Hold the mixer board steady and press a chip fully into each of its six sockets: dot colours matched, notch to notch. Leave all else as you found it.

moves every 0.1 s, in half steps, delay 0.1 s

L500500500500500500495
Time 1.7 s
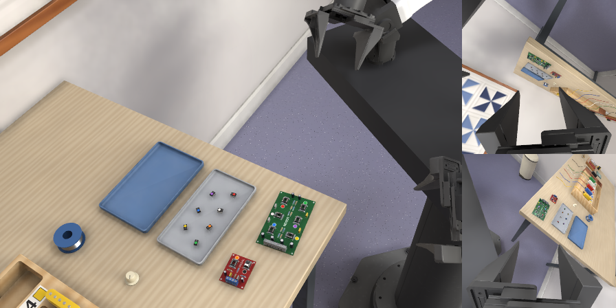C549 R532643430462567437408463516075 L549654350430559540492549413075

R498502499 L498502501
R495502495500500500493 L494504502500500500487
R484506488504496501500 L483510507503498497500
R471510477509492504488 L470520512509494494483
R457518462519484507500 L451530518517488487500
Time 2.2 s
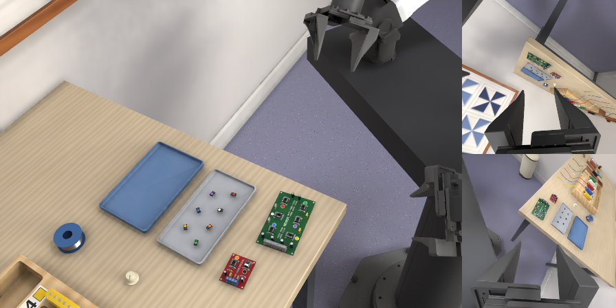C549 R530644429463568437408463515061 L547656351430559540494551414046

R442524445528478513491 L434540524524484483483
R432532433536472517500 L421546530530480479500
R427538429540470518491 L416550533531478477486
R425540429544468517500 L414552534533476477500
R425542429544468517491 L413554532533476477492
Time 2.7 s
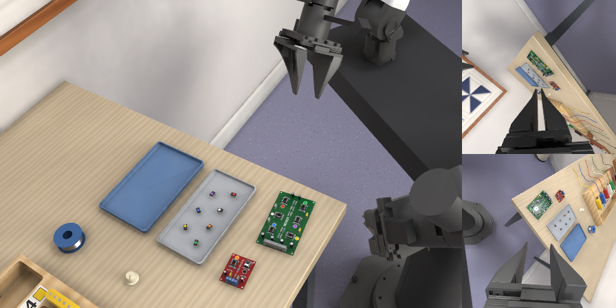C549 R515651415465578449413452487043 L531665357434562543515567427008

R427540431544468517500 L417556531533478477500
R427542431544466517493 L415556531531478477500
R427540431546466518500 L422556534530480479500
R429542430546468518495 L430552533524484483500
R430542432546468518500 L445546527518488489500
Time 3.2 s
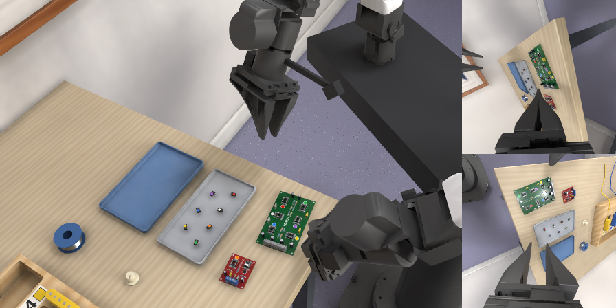C549 R495660397462588471431452445022 L511679365438562547541577452000

R432544432544468517500 L458536522511494493500
R432544432544468517500 L475526513
R430546434542468518500 L485516506504498499500
R430546432542470518500 L492508502
R430548432542472516497
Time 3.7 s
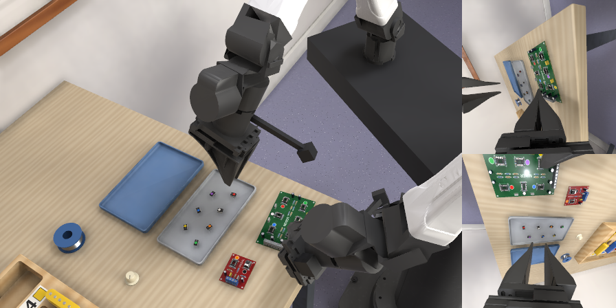C549 R480669382454588488453465419022 L505685368438562548545578457000

R432546433537474513500 L498500501
R439540442530478511500
R452536455523484508500
R467532470516490504500
R479526483
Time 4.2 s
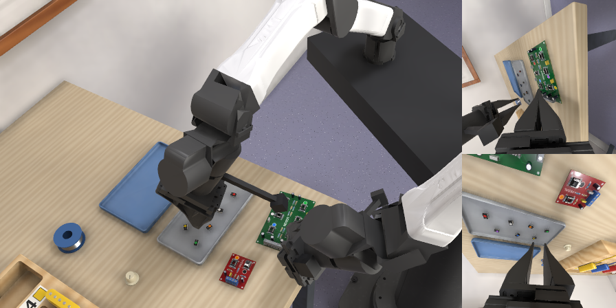C549 R465678367446584500471482406019 L505685368438562548545578457000

R490518492
R498510499
hold
hold
hold
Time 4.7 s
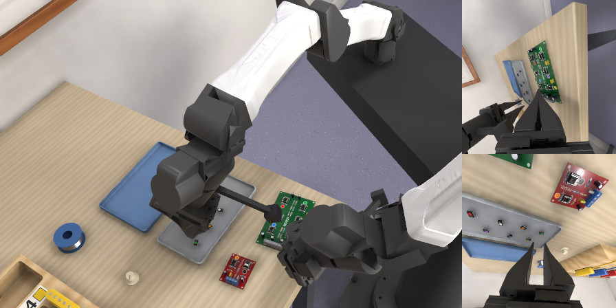C549 R463680366446584501472484405019 L505685368438562548545578457000

hold
R500506500 L500504500
R501510498501500502500 L499508498
R501514496 L499512498
R501520496499502502500 L499516498501502502500
R501518496 L499518498
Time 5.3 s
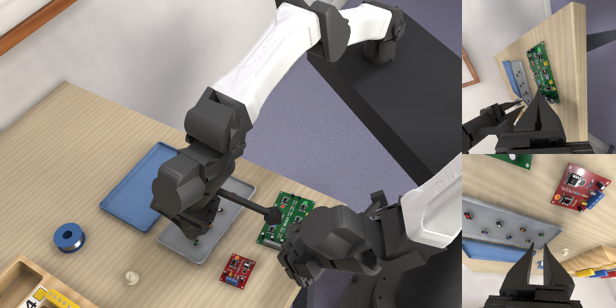C549 R463682366446584502472484405019 L505686368438562548545579457000

R499518498 L499516498
R499512498 L500514500
R499508496 L500510500
R498506499 L500506500
L500504500
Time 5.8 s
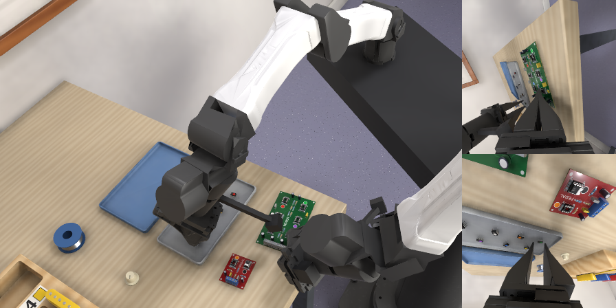C549 R463686365446584501472483406019 L504690367438561549544579457000

hold
R500502500
hold
hold
R500502500500500500481 L505510496497500497500
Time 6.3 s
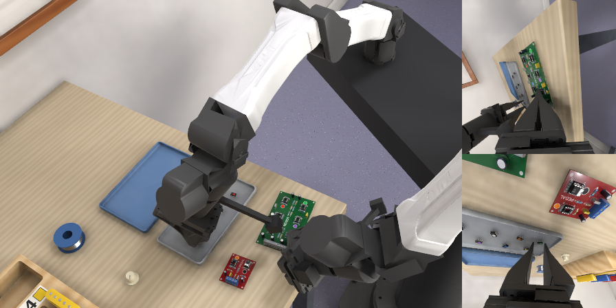C549 R463686365446584501472483406019 L504690367438561549544579457000

L511518493494500493500
L516526491493498489500
L522532490492498486500
L524532487
L524532489
hold
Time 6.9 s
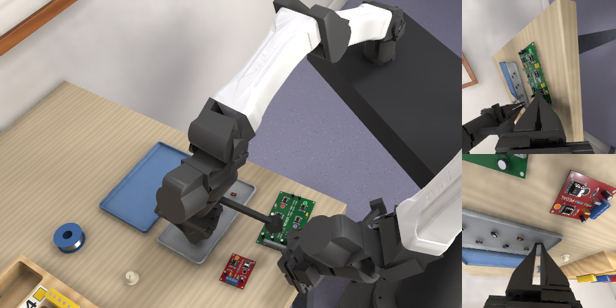C549 R463686365446584501472483406008 L505691367438562548545578457000

hold
R499494498
R500488500500498500500
R509478502501488502500
R522472504501474502500
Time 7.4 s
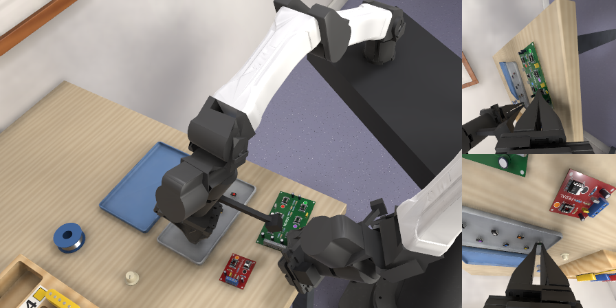C549 R463685365446584501472483405008 L505691367438562548544578457000

R533472508501450504500
R543476507499426504500
R552482509502410506500
R556484509502404506500
R558492513502402506500
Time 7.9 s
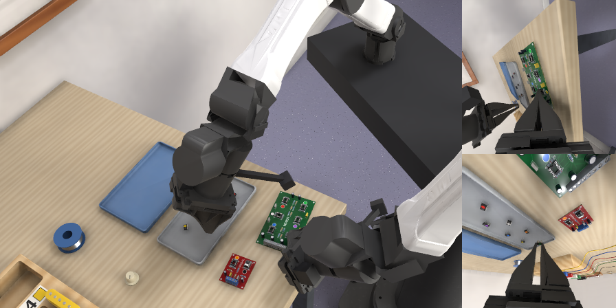C549 R473680367449582475523484404008 L505691367438562548544578457000

R559494517502400506500
R559498517502400506500
R555496518502400506500
R555498518502400508500
R555500518502400508500
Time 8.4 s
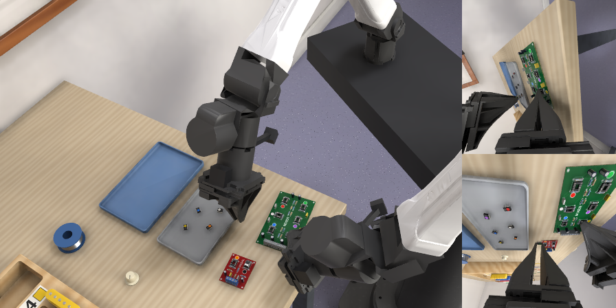C549 R486679371480582446586488450008 L505691367438562548544578457000

R555502520502400506500
R556502522501400504500
R556504522499402504500
R556510522502402506500
R556512522502404506500
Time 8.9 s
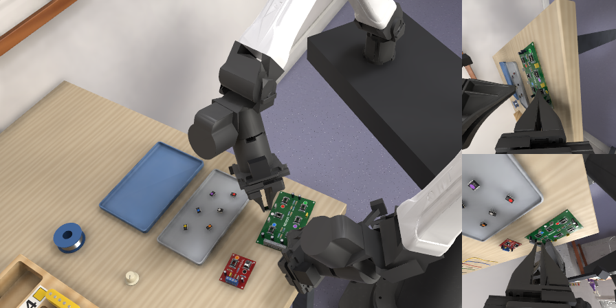C549 R499680375521582447596493528008 L505691367438562548544578457000

R558512522501406504500
R556514522501414502500
R551516521499426502500
R544518517499448502500
R532518510499468502500
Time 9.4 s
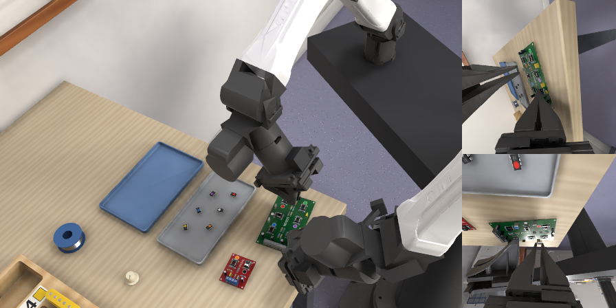C549 R512683380547584472557496582008 L505691367438562548544578457000

R520518505501484502500
R509512502
hold
hold
hold
R504506499
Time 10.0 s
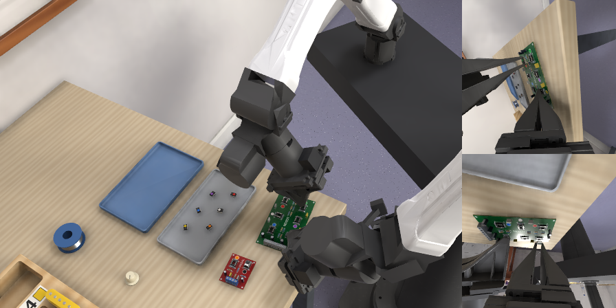C549 R515685381549584476549496587008 L505691367438562548544578457000

R506508498501498502500
hold
R502506499
R500506500
hold
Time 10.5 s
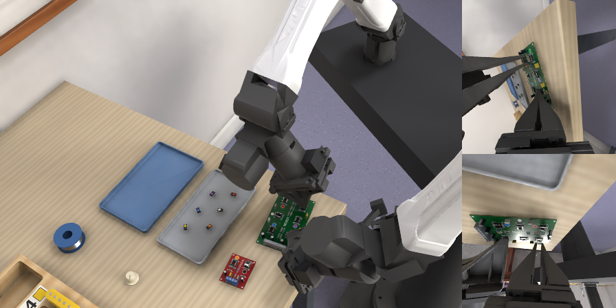C549 R516687381549584477548497588008 L505691367438562548544578457000

R499506502
R499508502
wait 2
R500500500
R502494499
hold
R500502500
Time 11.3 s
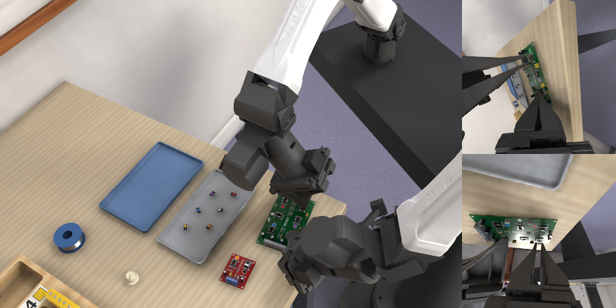C549 R516686381549584477548497588008 L505691367438562548544578457000

R498506499
R498506499
R498508501
R498508501
hold
hold
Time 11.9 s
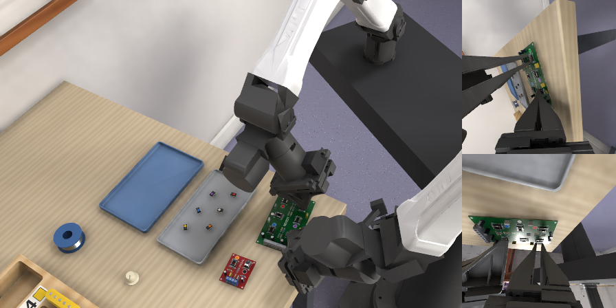C549 R516687381549584477548497588008 L505691367438562548544578457000

R491516506504498505500
R483528513507498511500
R478536518510498514500
R473540522513496517500
hold
R476534519512498515500
R482522511507498511500
R489512507504500507500
R497508503503500503500
R497506503502500501500
R497506503502500501500
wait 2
R497508503502500501510
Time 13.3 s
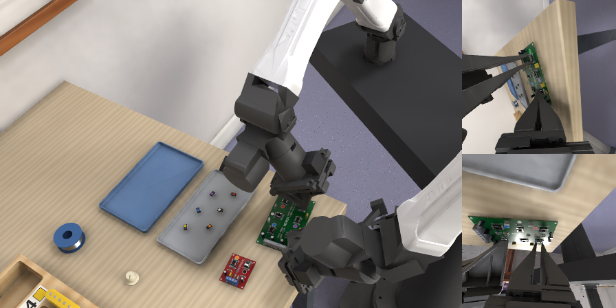C549 R516688381549584477548497588008 L505691367438562548544578457000

R497508503502500501506
hold
hold
R498502501
R500496500500500500500
R500492500
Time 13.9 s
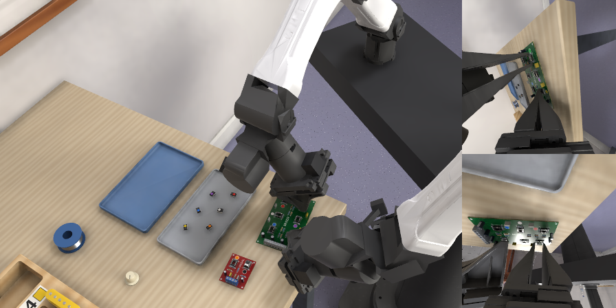C549 R516688381549584477548497588014 L505691367438562549544579457000

R501490502
R490484503500502500505
R480474503501504502500
R456470508499508504500
R428472518500514506500
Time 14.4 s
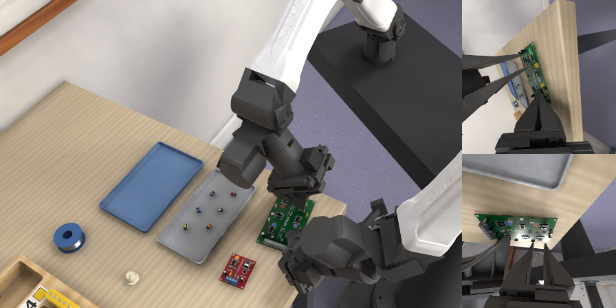C549 R512684382547585476550497587019 L505691367438562549544579457000

R406478521500520508500
R395486525503524510500
R393494525503526510500
R389498528505526509500
R397506526505524509500
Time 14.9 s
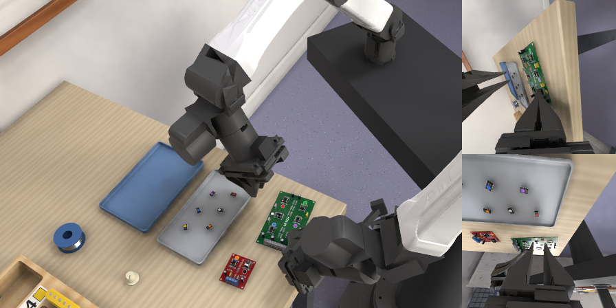C549 R489680387536588469565501576019 L505691367438562549544579457000

R407512525504520507500
R427518520502516506500
R450522516
R472520512
R485514506502502499500
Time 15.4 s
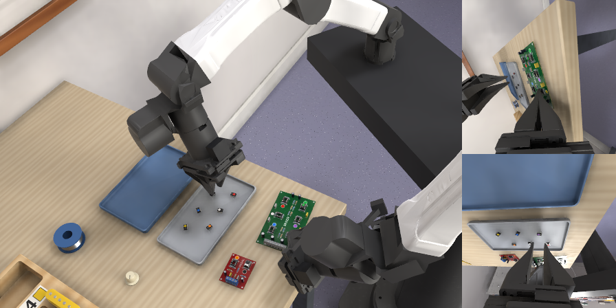C549 R473684391528590466572503569019 L505691367438562549544579457000

R495508504
hold
hold
hold
R499508502
R499512502
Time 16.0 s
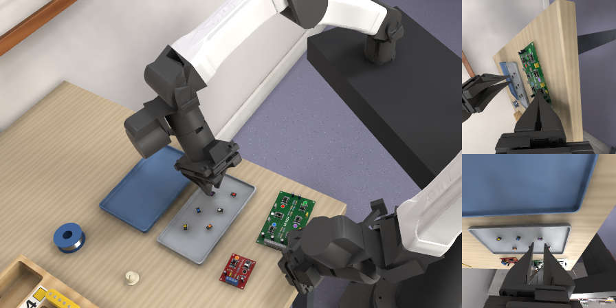C549 R472685391528590466573503568019 L505691367438562549544579457000

R501514502502500501500
R499512502
R499510502
hold
R500504500
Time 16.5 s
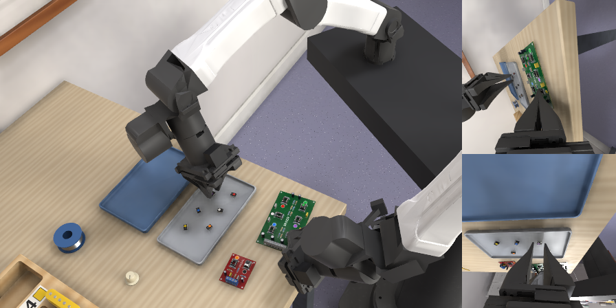C549 R472688392528590467573503568019 L505691367438562549544579457000

hold
hold
R501502502500502500480
hold
hold
hold
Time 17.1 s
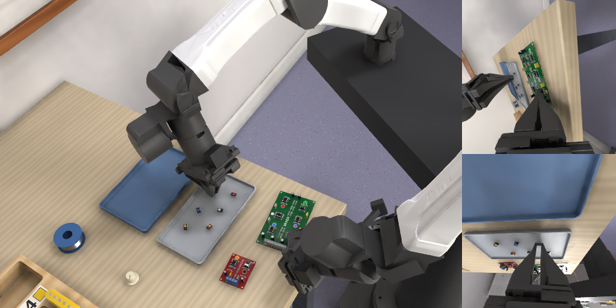C549 R472688392527590467573503568008 L505691367438562549544579457000

hold
R500500500
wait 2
R500496500
R501490498
R511478493500498500500
R522466490500496500500
R548466479500488500500
R572472468500482500500
R591484461500476500500
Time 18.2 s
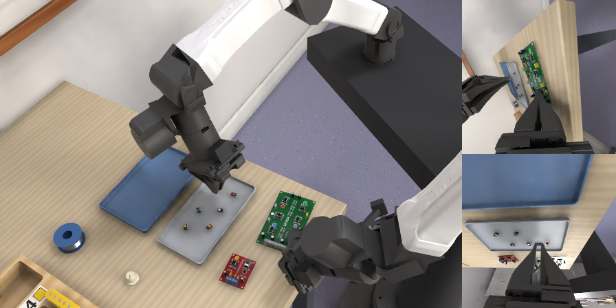C549 R476683390529590468571503570008 L505691367438562549544579457000

R599494459500474500500
R603502460500474500500
R601506460500474500500
R592510465498478501500
R578516468498482501500
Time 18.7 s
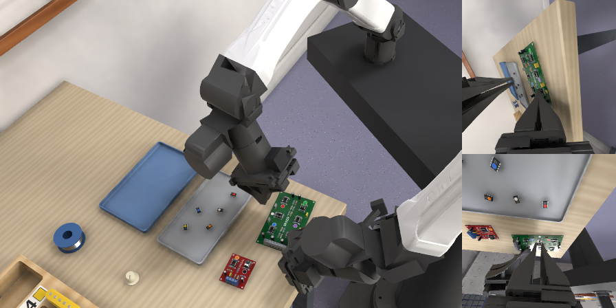C549 R499682380535590474556502583008 L505691367438562549544579457000

R558520478500488500500
R539522485
R521518492
R509512495
hold
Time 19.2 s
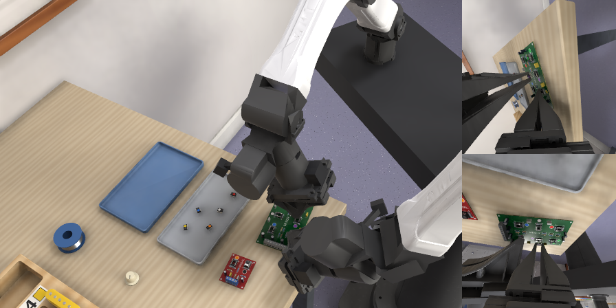C549 R512686375537590477548502588008 L505691367438562549544579457000

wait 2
R502502499
R501504498501500502500
hold
R500504500
R501506502
